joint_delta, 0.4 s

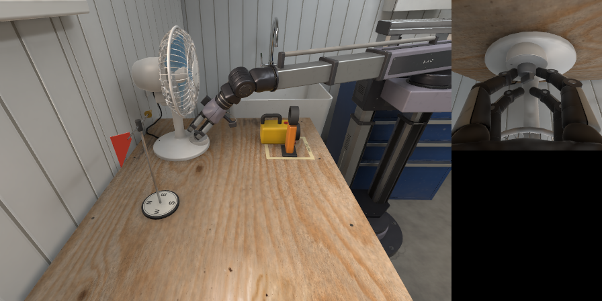R joints 69 184 179 -24 -52 -54, 339 -954 924, -8 -69 -72, 99 -11 -1, 25, tips 18 -20 146, 18 21 146, -18 12 144, -18 -12 144. Torso joints 771. Camera 1059 -781 1314, -83 -7 -55, -6 100 -4

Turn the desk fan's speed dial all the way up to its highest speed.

R472515515377398720485t500510497i500485496m500495499r500505499 T498
